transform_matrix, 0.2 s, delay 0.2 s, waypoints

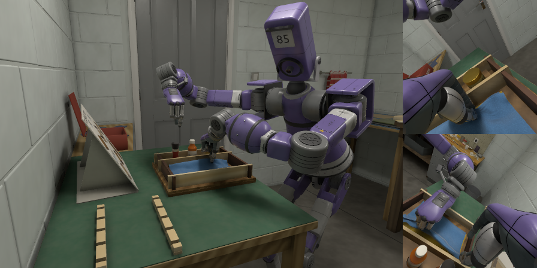R 493 -268 208, 0 0 -100, 29 96 0, 17, tips 15 24 124, 15 69 126, 6 43 74, -10 40 66. L 392 -179 60, -4 -12 -99, 29 95 -13, 0, tips 15 -38 125, 17 -52 126, 6 -45 63, -10 -42 56. Base. Camera 1016 556 395, -60 -77 -23, -79 61 1
right matrix: -0.956 0.293 0.002 0.493 0.293 0.956 0.001 -0.268 -0.002 0.001 -1.000 0.208; gripper: 0.017; thumb: 0.015 0.024 0.124; index: 0.015 0.069 0.126; middle: 0.006 0.043 0.074; ring: -0.010 0.040 0.066
left matrix: -0.957 0.287 -0.036 0.392 0.290 0.950 -0.120 -0.179 0.000 -0.126 -0.992 0.060; gripper: 0.000; thumb: 0.015 -0.038 0.125; index: 0.017 -0.052 0.126; middle: 0.006 -0.045 0.063; ring: -0.010 -0.042 0.056
base: 0.000 0.000 0.000

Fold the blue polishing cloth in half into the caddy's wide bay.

right matrix: -0.953 0.302 -0.004 0.493 0.302 0.953 0.001 -0.268 0.004 0.000 -1.000 0.208; thumb: 0.015 0.023 0.125; index: 0.015 0.070 0.126
left matrix: -0.957 0.285 -0.053 0.391 0.290 0.945 -0.153 -0.187 0.006 -0.162 -0.987 0.072; thumb: 0.019 -0.070 0.110; index: 0.023 -0.023 0.111; middle: 0.006 -0.044 0.063
